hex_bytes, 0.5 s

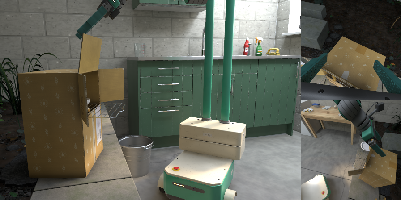R -249 -87 865, -68 69 -24, -34 0 94, 128. Camera 907, 0 18 98, 100 1 0

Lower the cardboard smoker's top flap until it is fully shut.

57072E79A80080080000A
